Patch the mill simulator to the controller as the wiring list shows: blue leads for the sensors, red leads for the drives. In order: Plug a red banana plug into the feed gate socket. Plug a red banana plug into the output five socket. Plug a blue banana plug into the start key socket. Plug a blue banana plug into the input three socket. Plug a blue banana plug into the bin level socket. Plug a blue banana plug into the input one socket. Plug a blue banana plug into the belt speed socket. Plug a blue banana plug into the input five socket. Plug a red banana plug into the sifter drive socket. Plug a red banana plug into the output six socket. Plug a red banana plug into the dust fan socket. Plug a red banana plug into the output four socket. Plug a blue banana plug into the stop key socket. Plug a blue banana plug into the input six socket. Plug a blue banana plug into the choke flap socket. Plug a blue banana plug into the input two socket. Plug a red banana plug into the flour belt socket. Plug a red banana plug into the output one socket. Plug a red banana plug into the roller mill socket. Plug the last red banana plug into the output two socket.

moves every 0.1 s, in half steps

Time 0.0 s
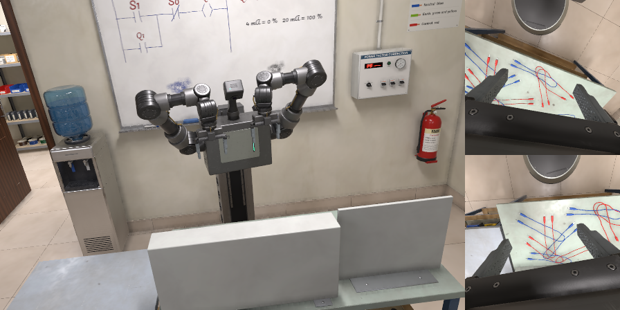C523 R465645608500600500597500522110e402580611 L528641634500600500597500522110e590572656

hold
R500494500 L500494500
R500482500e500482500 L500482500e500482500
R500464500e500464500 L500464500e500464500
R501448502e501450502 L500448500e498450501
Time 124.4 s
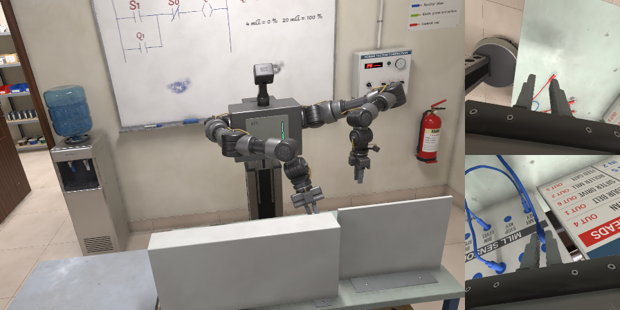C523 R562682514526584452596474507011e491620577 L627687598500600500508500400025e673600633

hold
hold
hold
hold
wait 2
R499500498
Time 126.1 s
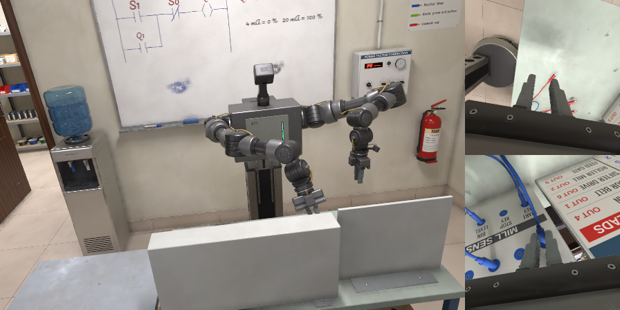C523 R562682508526583451596474508011e494621578 L627687598500600500508500400025e673600633

R501500487
R501500484
R500500483
R500500483
R500500480
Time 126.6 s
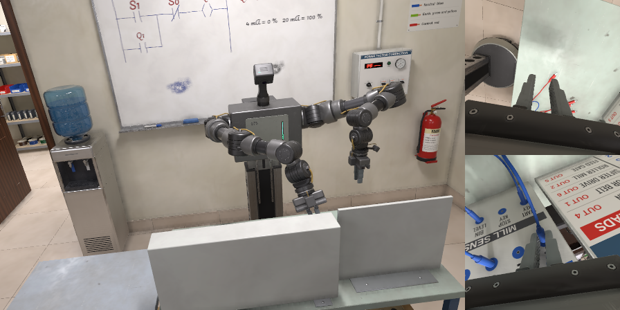C523 R562682507526584452596475508011e497621579 L627687598500600500508500400025e673600633

R501500477
R500500476
hold
hold
hold
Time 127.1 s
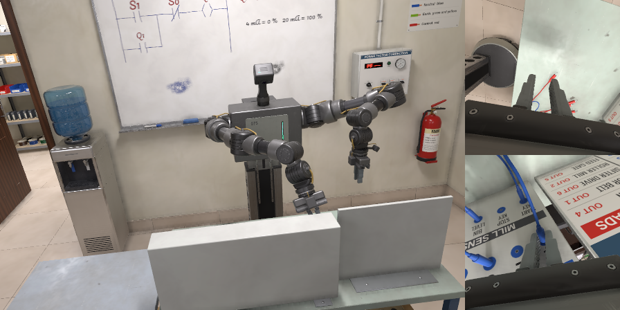C523 R562682505526584452596475508011e500621580 L627687599500600500508500400025e673600633

hold
hold
R499500486
R500500493
R498500501
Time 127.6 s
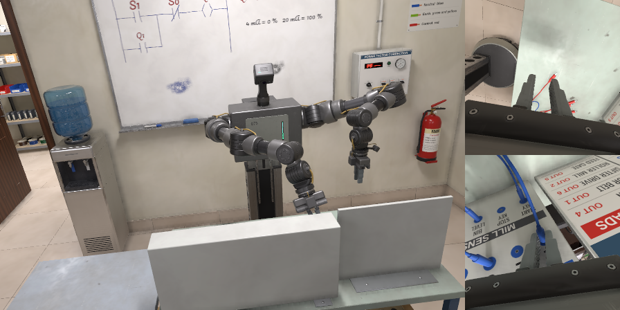C523 R562682505526584452596475507011e499621579 L627687598500600500508500400025e673600633

hold
hold
hold
hold
hold
hold
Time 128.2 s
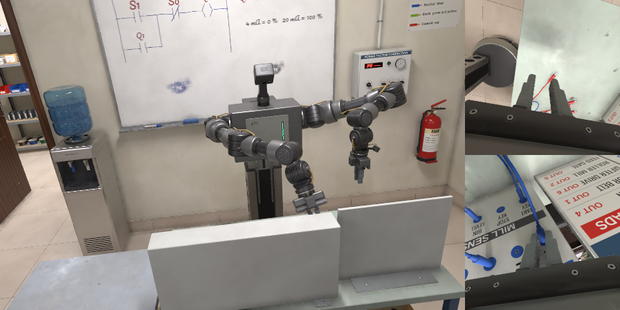C523 R562682505526583451596474508011e497621578 L628687598500600500508500400025e673600633

hold
R497498502
hold
hold
hold
R497498502500500500513
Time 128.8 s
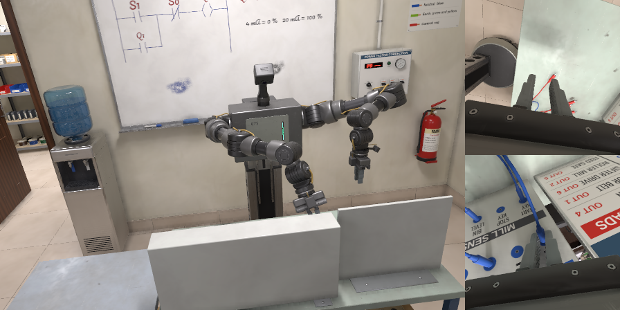C523 R562682505526583451596474508011e497621578 L628687598500600500508500400025e673600633

hold
hold
hold
R495490514500496500504
R488468534501492502500
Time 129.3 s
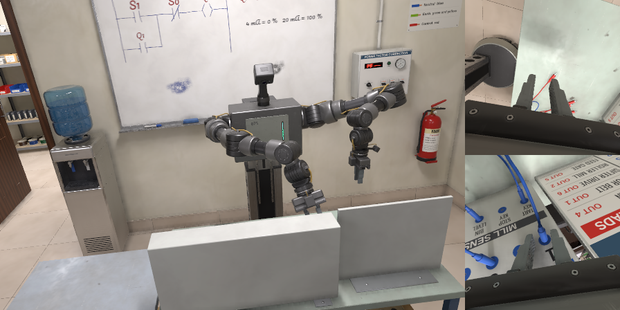C523 R561681507527583451596474509028e495621578 L628687598500600500508500400025e673600633

R464452556501472504500
R437450573502442506500e363458481
R413474581501418509500
R404512585501404512500
R409544586501400512500
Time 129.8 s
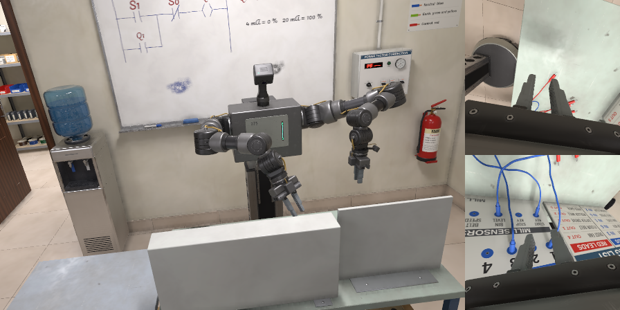C523 R544676525543586471578481560028e464614574 L627687598500600500508500400025e673600633

R418558587498400511500
R427560590496400508500e415518510
R432562594495398506500e431514511
R436564596492400503500e448512511
R442566597491400501500
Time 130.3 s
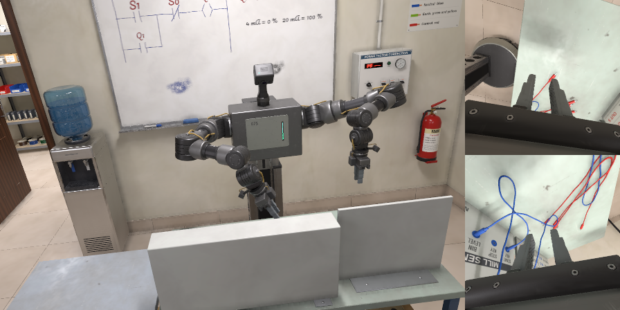C523 R527691547547588506508489599028e443619576 L627687598500600500508500400025e673600633

R448576595492400499500
R456586589492400496500
R460600581492402493500
R463612572494406492500
R467608556495418494500e545532487
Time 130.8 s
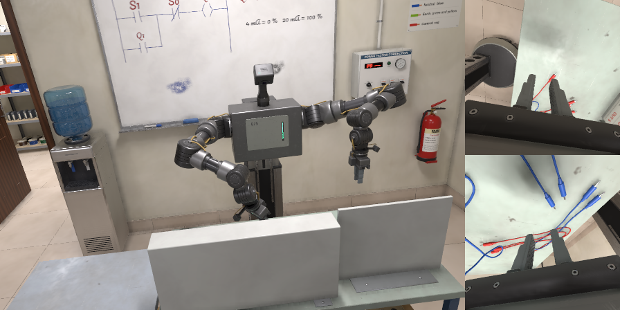C523 R517714567534587534433497574028e443626576 L627687598500600500508500400025e673600633

R472596543496432495500
R480566524498454497500
R491532511499478498500
R497508502
hold
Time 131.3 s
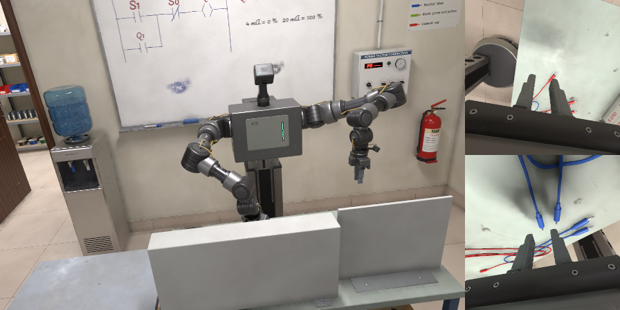C523 R513725572526587541415500553028e450631574 L627687598500600500508500400025e673600633

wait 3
R502498499
R502498499
hold
hold
R501508502500502500497
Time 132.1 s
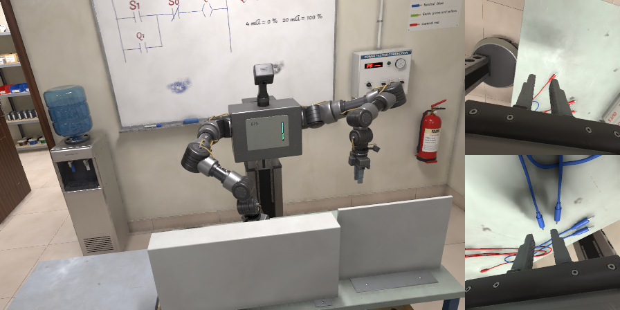C523 R514725572526587541415500553028e451631574 L627687598500600500508500400025e673600633

R502518503
R505530506498502501500
R506540508498502501500
R506540508
R504534505500502500500
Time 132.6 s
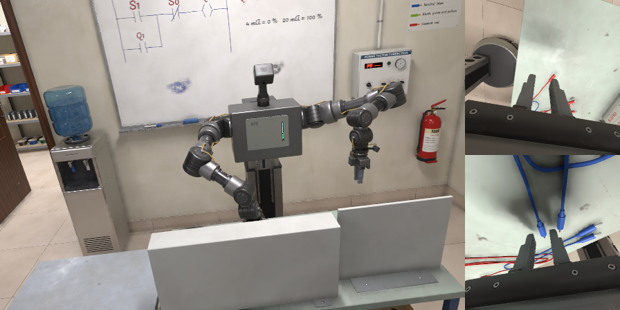C523 R515732573526588540416500555025e452636574 L627687598500600500508500400025e673600633

R502522503
R498514501
hold
hold
hold
R500500500500500500475
